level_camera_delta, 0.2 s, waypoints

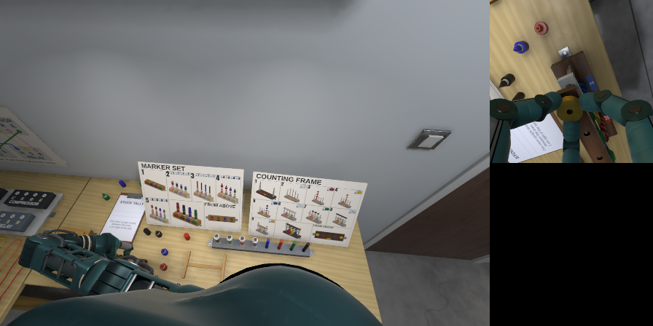R -416 753 184, 0 100 0, -87 0 -50, 20, tips 0 -20 152, 15 9 151, -15 9 151. Base. Head 25 52. Camera 1706, 0 79 62, 100 0 0

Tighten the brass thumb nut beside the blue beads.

R502499500500523499486t500502499i498499498m502499499 E499500
